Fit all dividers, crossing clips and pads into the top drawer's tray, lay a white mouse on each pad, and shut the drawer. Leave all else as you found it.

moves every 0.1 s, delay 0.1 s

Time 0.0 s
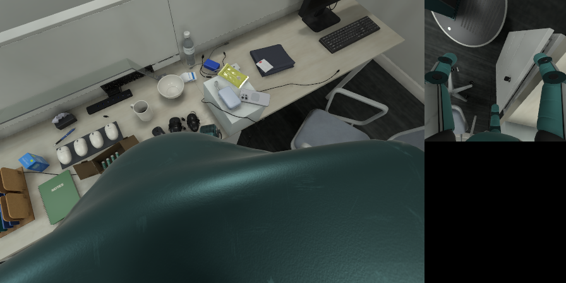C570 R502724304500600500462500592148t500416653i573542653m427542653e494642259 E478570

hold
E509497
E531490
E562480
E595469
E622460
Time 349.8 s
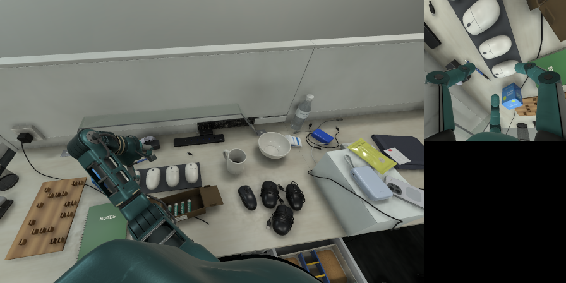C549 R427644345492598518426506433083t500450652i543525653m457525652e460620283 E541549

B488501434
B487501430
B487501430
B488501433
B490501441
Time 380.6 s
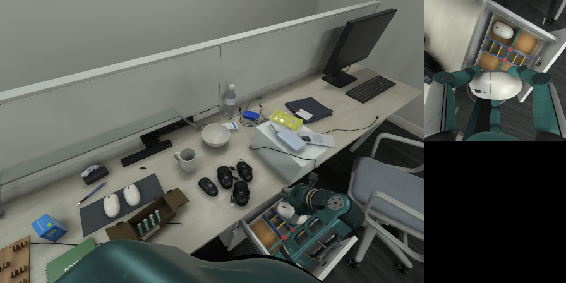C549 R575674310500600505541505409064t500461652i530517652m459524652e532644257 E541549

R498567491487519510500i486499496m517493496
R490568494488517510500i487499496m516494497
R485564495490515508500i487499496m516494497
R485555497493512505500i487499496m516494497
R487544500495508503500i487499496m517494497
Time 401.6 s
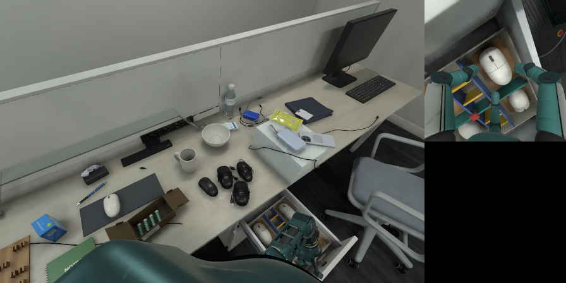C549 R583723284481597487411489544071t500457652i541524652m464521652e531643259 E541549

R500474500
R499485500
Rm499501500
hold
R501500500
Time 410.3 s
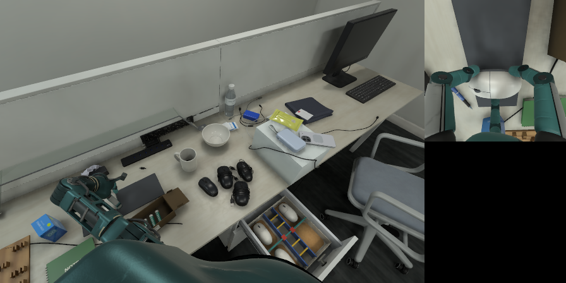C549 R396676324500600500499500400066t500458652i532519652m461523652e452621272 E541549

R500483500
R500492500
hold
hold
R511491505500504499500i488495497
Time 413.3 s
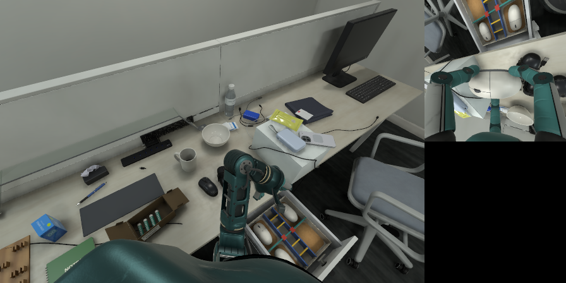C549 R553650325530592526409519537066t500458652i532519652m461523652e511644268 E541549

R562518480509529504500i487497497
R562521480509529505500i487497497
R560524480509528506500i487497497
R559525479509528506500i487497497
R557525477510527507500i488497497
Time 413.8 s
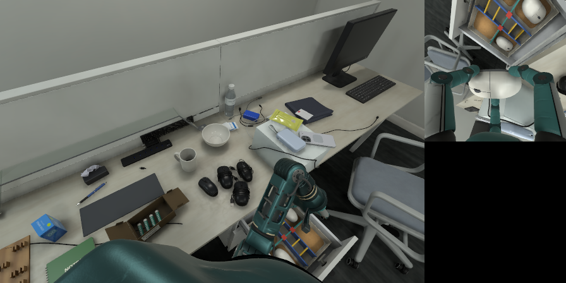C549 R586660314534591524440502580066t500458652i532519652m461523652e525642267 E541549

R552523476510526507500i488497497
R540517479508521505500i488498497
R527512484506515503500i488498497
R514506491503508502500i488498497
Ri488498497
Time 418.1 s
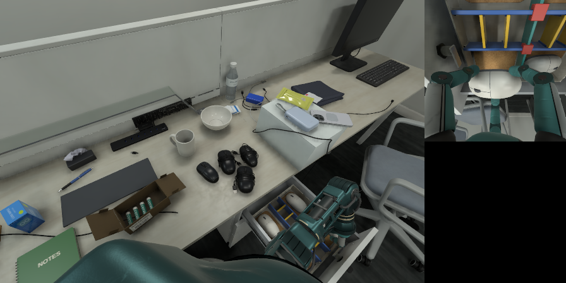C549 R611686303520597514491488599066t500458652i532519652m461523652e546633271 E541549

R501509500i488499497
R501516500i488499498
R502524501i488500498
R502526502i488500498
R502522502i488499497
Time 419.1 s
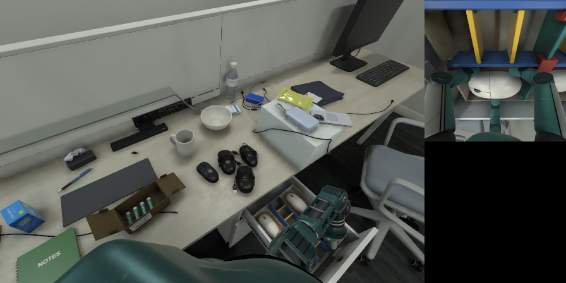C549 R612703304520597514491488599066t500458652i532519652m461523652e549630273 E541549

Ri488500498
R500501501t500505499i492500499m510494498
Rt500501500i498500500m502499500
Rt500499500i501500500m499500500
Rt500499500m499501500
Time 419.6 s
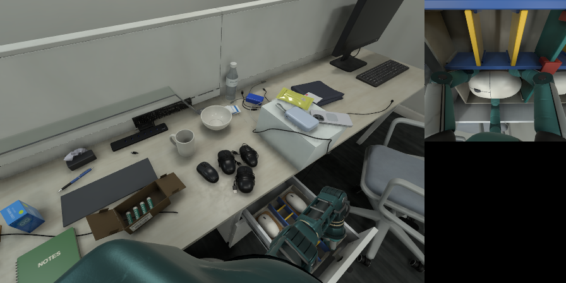C549 R612703304520597514491488599067t500457652i533519653m460523652e549630273 E541549

Rt500499500i501501500m498501500
Rt500499500i501501499
R500499501
R499494500
R498487499i503502500m497502500
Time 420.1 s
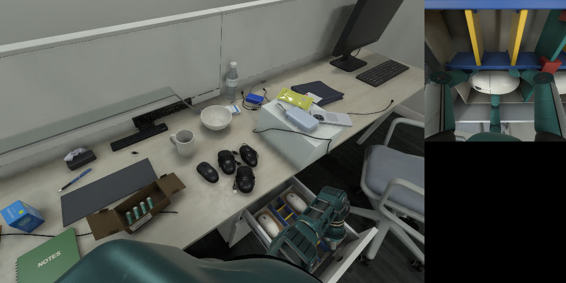C549 R612703304520597514491487599069t500456652i532519652m460523652e549630273 E541549

R496481497499500500500m499500500
R495475496i504502500m502499500
R496468497501498498500i504502501m503498500
R497465498502497497500
R498468499502498497500
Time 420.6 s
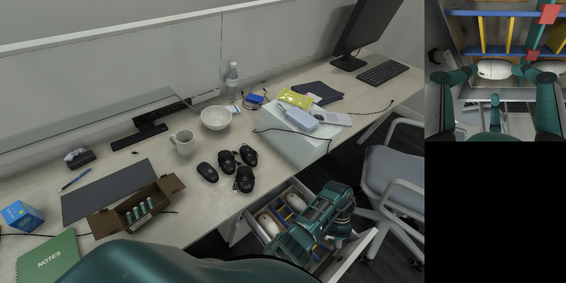C549 R610689303522596515489487599072t500456652i537521652m460523652e545634270 E541549

R499476499501498497500
R500488500
hold
hold
R507491495504496504500t500501500i499499500
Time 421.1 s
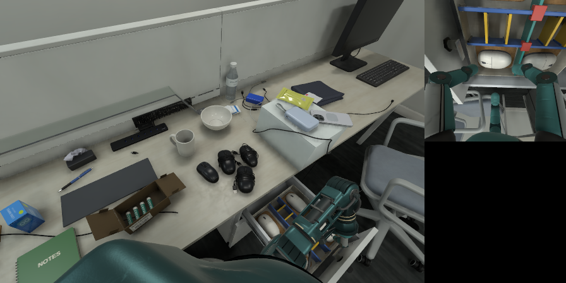C549 R610681302525595517487486598072t500456652i538522653m461522652e543635269 E541549

R514481487509492509500t500504500i496497500m504498500
R520472474513486514500
R521471461515481517500t500504500i496497500m504498500
R515481449516478518500t500504500i495497500m504498500
R504495441516478519500t500504500i495497500m504498500
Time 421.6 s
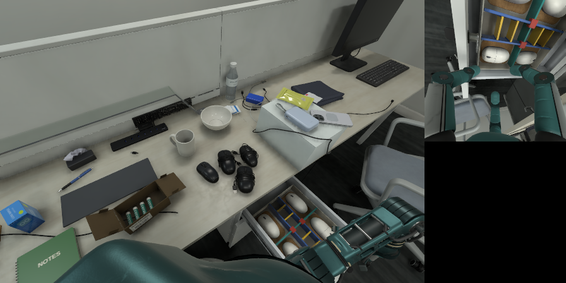C549 R618669287491591541468458585062t500461652i533519653m465520652e558630257 E541549

R490508439517478515500t500504500i495497500m504498500
R479516440519480510500t500504500i495497500m504498500
R470521443521482506500t500504500i495497500m504498500
R466522447522484502500t500504500i495497500m504498500
R468527458520487499500t500504500i495497500m504498500
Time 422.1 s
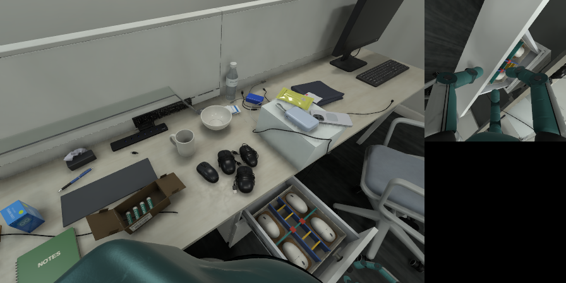C549 R608675259460570559454429553049t500466652i526515653m470517652e559632239 E541549

R474531470517491498500t500504500i495497500m504498500
R484527486510496499500t500504500i495497500m504498500
R493520498504499499500t500504500i495497500m504498500
R498511502t500504500i495497500m504498500
Rt500504500i495497499m504498500
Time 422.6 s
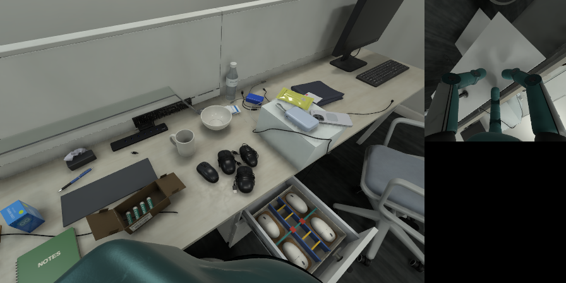C549 R598688249454557568448421531035t500472652i519511653m476514652e551636229 E541549

R500500500499500500500t500504500i495497499m504498500
Rt500504500i495497500m504498500
Rt500504500m504498500
R499500501t500504500i496498500m504498500
R497500504t500504500i496497500m504498500
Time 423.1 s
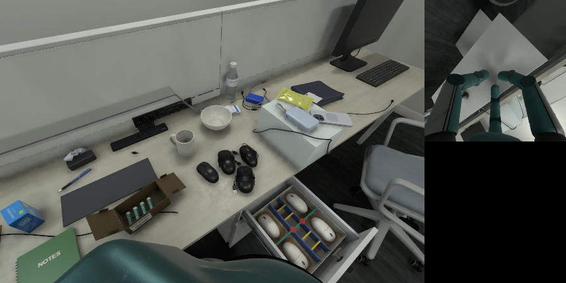C549 R598688249454557568448421532021t500479652i512507653m482510652e551637230 E541549

R494500508t500504500i496497500m504498500
R492499513t500504500i496498500m504498500
R489500517t500504500i495497500m504498500
R486500521t500504500i495497500m504498500
R481501527t500504501m502499502
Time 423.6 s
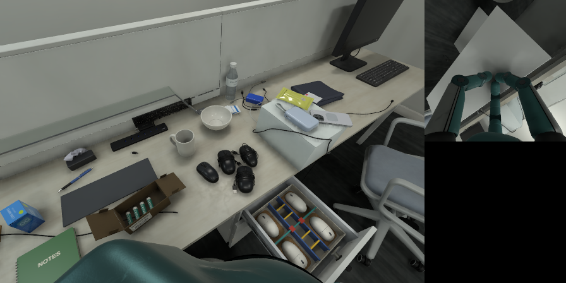C549 R593688256455558568447421532005t500485652i506503653m490506651e545640233 E541549

R477501532t500504501m501499502
R474501537t500505500m502499501
R472501541t500506500m503498501
R471501542t500506500m503498501
R470501543t500506499m504498500
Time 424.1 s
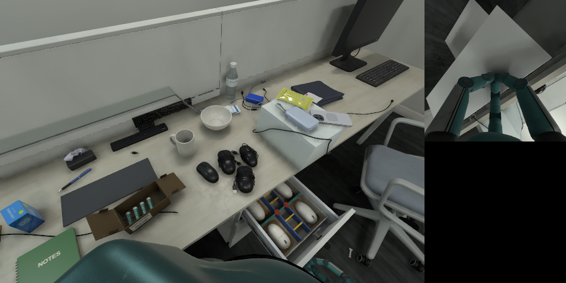C549 R582688273455558568447421532000t500491654i506503654m493504652e534645239 E541549

R470501543t500506497i494496496m504498497
R471501542m505497497
R471500542t500506497
R471500542i493496496
R472500541i494496496
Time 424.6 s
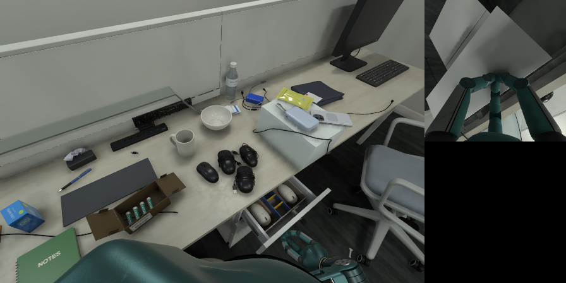C549 R565688297454558568447421532000t500492654i506503653m493504652e520648244 E541549

R475500538
R478500534
R480500529t500505497
R483500524m504498497
R487500519
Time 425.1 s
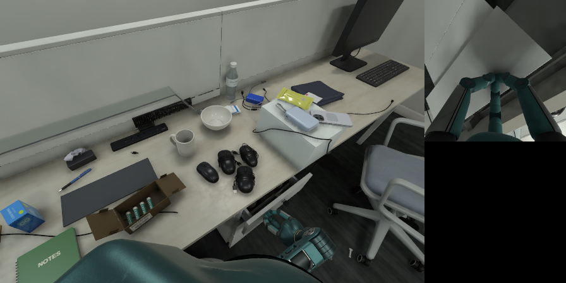C549 R553688314454558568447421532000t500492653i506504653m493504652e516649245 E541549

R490500516i494497497m504498498
R492500513
R493500511
R495500509
R496500506
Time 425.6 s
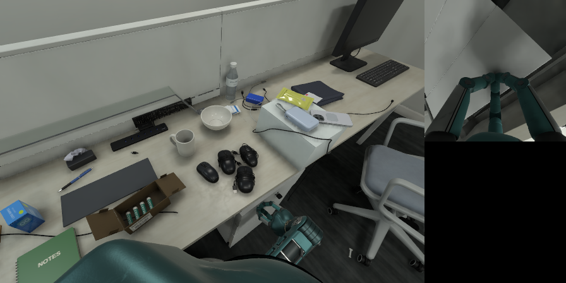C549 R549688321454558568447421532000t500492653i506504653m493504652e515648246 E541549

hold
Ri495497497
Rt500504498m503498498
hold
R500500500t500503498i497498497m502499498
R503499495t500490500i509505500m491505501
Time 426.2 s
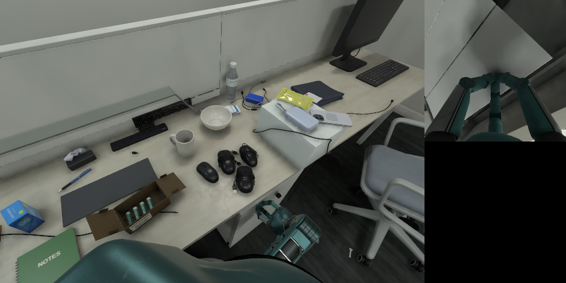C549 R549688321454558568447421532000t500492653i506504653m493504652e515649246 E541549

R509498487t500474501i526515501m474515502
R517495475t500465500i529517501m467519501
R523492466t500473499i528516500
R527488460t500484499
R527485460t500494499i508505499
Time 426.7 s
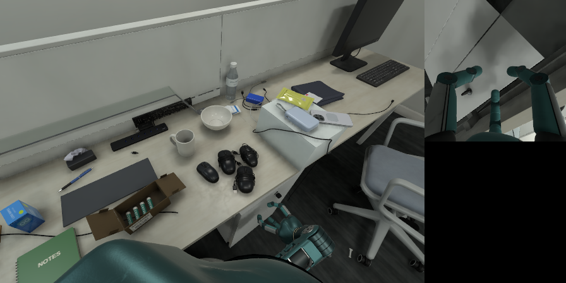C549 R556686311454557568448421532063t500459653i533519654m464521653e516648245 E541549

R522487467
R515492477
R507496489
Ri499500500
R500500500m501499500
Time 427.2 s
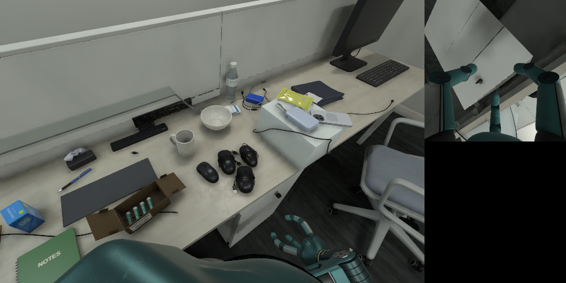C549 R565681297454557568448421531078t500453652i541524653m459524653e521648244 E541549

hold
hold
hold
hold
hold
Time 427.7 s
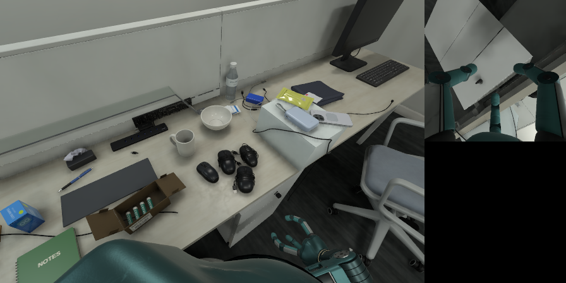C549 R565681297454557568448421532077t500453652i541523653m460523653e521648244 E541549

hold
hold
hold
hold
hold
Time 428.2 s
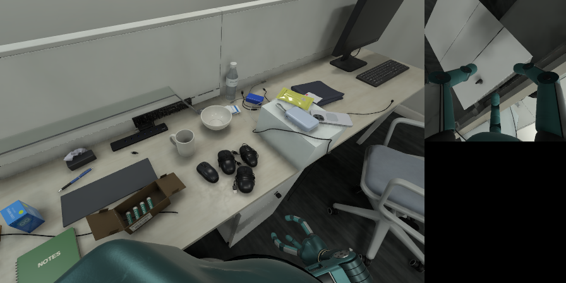C549 R565681297454557568448421532077t500453652i541523653m460523653e521648244 E541549

done
